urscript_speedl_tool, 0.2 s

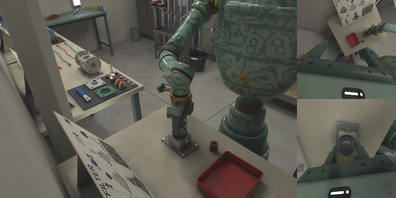R 74 519 572, -1 100 1, 52 0 85, 53. L 256 30 321, -37 93 -9, 3 10 99, 110. Base. Camera 612, -5 56 83, 100 8 0

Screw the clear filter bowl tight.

speedl(in_tool([0.000, 0.000, 0.005, -0.02, 0.00, 2.21]), a=5) # right
rq_move(154) # right
speedl(in_tool([0.000, 0.000, 0.000, 0.00, 0.00, 0.00]), a=5) # left
rq_move(0) # left
set_base([0.000, 0.000, 0.00])
